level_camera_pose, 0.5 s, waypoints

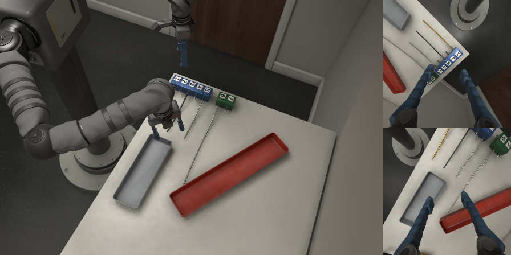R -49 993 592, 9 99 14, 94 -13 33, 75. L -5 943 901, 3 100 -5, -15 5 99, 71. Camera 1998, 3 85 52, 100 -3 0
R488748398509599514594487533075 L499736475503600495485505599071

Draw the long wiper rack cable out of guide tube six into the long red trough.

R508755393518597517598484492060 L513747463507600493454509588055
